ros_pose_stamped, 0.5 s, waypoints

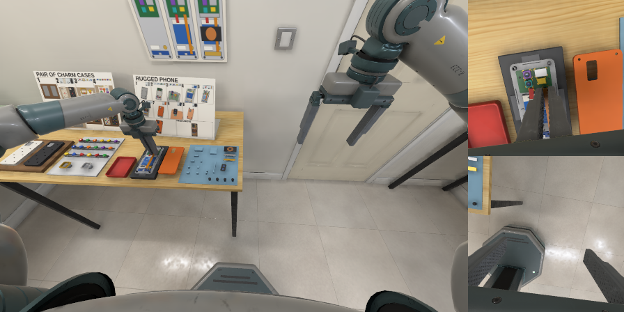R 467 -234 1088, 0 0 -100, 0 -100 0, 128. L 612 403 848, 0 0 -100, 0 -100 0, 8. Base. Camera 134 5 1381, 66 3 -75, 5 -100 0
right_pose: {position: {x: 0.4668, y: -0.2342, z: 1.0884}, orientation: {x: -1.000, y: 0.000, z: 0.001, w: 0.001}}
right_gripper: {position: 0.1280}
left_pose: {position: {x: 0.6118, y: 0.4034, z: 0.8476}, orientation: {x: -1.000, y: 0.001, z: 0.000, w: 0.000}}
left_gripper: {position: 0.0083}
base: {forward: 0.0000, left: 0.0000, turn_left: 0.000}

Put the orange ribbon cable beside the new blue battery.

right_pose: {position: {x: 0.4662, y: -0.2343, z: 1.0886}, orientation: {x: -1.000, y: 0.000, z: 0.000, w: 0.001}}
left_pose: {position: {x: 0.6118, y: 0.4034, z: 0.8376}, orientation: {x: -1.000, y: -0.001, z: 0.000, w: 0.002}}
left_gripper: {position: 0.0222}
base: {forward: -0.0003, left: 0.0005, turn_left: 0.000}
